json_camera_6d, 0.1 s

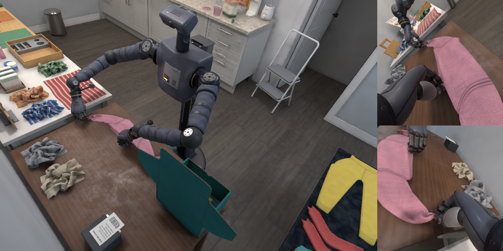R -640 -46 1402, 2 68 73, 22 71 -67, 0, tips 15 40 125, 22 53 126, 2 49 125, -13 47 121, -28 49 109. L -352 104 1308, -15 71 68, 80 50 -34, 0, tips 17 -48 123, 19 -63 124, 4 -46 124, -13 -51 122, -28 -53 110. Base. Camera 1057, 11 -70 -71
{"right": {"position": [-0.640, -0.046, 1.402], "rotation": [0.975, -0.179, 0.133, 0.221, 0.712, -0.666], "gripper": 0.000, "thumb": [0.015, 0.040, 0.125], "index": [0.022, 0.053, 0.126], "middle": [0.002, 0.049, 0.125], "ring": [-0.013, 0.047, 0.121], "little": [-0.028, 0.049, 0.109]}, "left": {"position": [-0.352, 0.104, 1.308], "rotation": [0.584, -0.492, 0.646, 0.797, 0.498, -0.341], "gripper": 0.000, "thumb": [0.017, -0.048, 0.123], "index": [0.019, -0.063, 0.124], "middle": [0.004, -0.046, 0.124], "ring": [-0.013, -0.051, 0.122], "little": [-0.028, -0.053, 0.110]}, "base": [0.000, 0.000, 0.000]}

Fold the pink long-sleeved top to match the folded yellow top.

{"right": {"position": [-0.640, -0.047, 1.402], "rotation": [0.975, -0.179, 0.133, 0.222, 0.712, -0.666], "gripper": 0.000, "thumb": [0.021, 0.084, 0.099], "index": [0.018, 0.025, 0.113], "middle": [0.005, 0.040, 0.119], "ring": [-0.013, 0.047, 0.121], "little": [-0.028, 0.049, 0.109]}, "left": {"position": [-0.354, 0.100, 1.296], "rotation": [0.558, -0.514, 0.651, 0.818, 0.471, -0.330], "gripper": 0.000, "thumb": [0.021, -0.083, 0.100], "index": [0.020, -0.042, 0.116], "middle": [0.005, -0.037, 0.119], "ring": [-0.013, -0.051, 0.122], "little": [-0.028, -0.053, 0.110]}, "base": [0.000, 0.000, 0.000]}
